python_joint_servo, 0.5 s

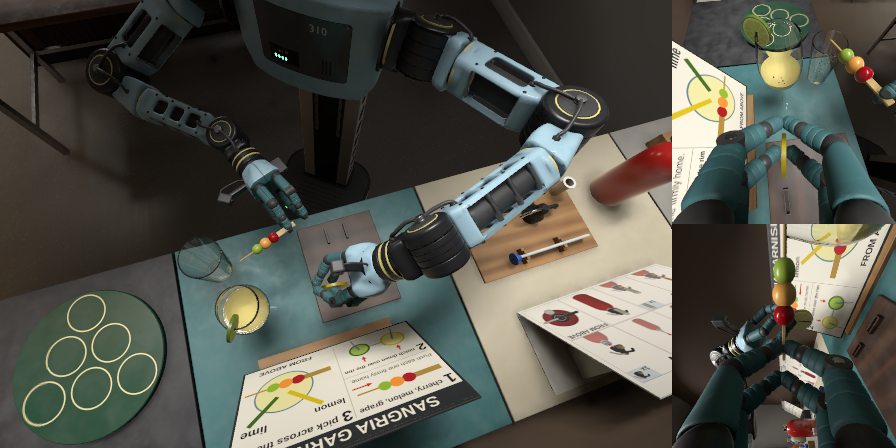R joints 58 36 -80 124 -13 -25 -105, 449 113 231, 51 86 -1, 0 0 -100, 0, tips 18 -6 130, 19 6 130, -19 2 128, -19 -8 129. L joints 116 66 -110 101 -61 56 -122, 541 213 229, 33 -54 -77, -86 -50 -2, 0, tips 19 5 131, 19 -7 131, -19 -9 131, -19 9 131. Torso joints 727. Camera 620 229 795, -32 -7 -95, -34 94 5
right.servo_j([1.008, 0.635, -1.389, 2.157, -0.224, -0.431, -1.834])
right.gripper.move(0.000)
right.move_thumb(0.018, -0.006, 0.130)
right.move_index(0.019, 0.006, 0.130)
right.move_middle(-0.019, 0.002, 0.128)
right.move_ring(-0.019, -0.008, 0.129)
left.servo_j([2.023, 1.154, -1.918, 1.769, -1.061, 0.986, -2.128])
left.gripper.move(0.000)
left.move_thumb(0.019, 0.005, 0.131)
left.move_index(0.019, -0.007, 0.131)
left.move_middle(-0.019, -0.009, 0.131)
left.move_ring(-0.019, 0.009, 0.131)
torso.move(0.727)

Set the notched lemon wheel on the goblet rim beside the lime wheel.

right.servo_j([1.010, 0.637, -1.390, 2.159, -0.222, -0.431, -1.835])
right.move_thumb(0.019, 0.020, 0.113)
right.move_index(0.020, -0.031, 0.100)
right.move_middle(-0.019, -0.030, 0.101)
right.move_ring(-0.019, 0.026, 0.103)
left.servo_j([1.984, 0.564, -1.767, 1.092, -0.851, 1.301, -2.356])
left.move_thumb(0.019, 0.003, 0.130)
left.move_index(0.019, -0.003, 0.129)
left.move_middle(-0.019, -0.004, 0.130)
left.move_ring(-0.019, 0.004, 0.130)
